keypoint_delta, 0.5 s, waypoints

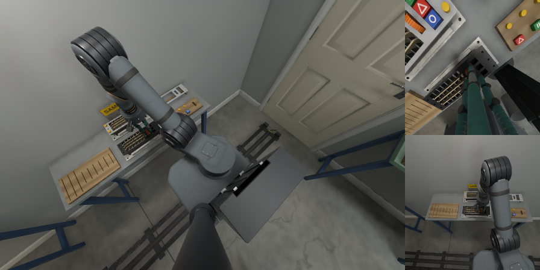R -341 724 382, 0 100 0, 75 0 66, 31. Base. Camera 799, 0 91 42, 100 0 0

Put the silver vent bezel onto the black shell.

R536482598469500446533500551 B500500500
